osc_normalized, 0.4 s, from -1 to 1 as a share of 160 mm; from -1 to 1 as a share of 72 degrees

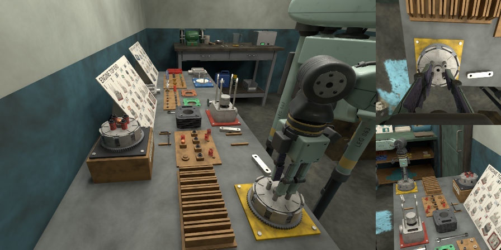R 534 44 101, 0 0 -100, -56 -83 0, 30. Base. Camera 903 116 431, -58 -64 -51, -75 67 1

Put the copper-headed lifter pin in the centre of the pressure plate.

[0.010, -0.170, 0.077, 0.000, 0.000, 0.000, 0.50, 0.000, 0.000, 0.000]
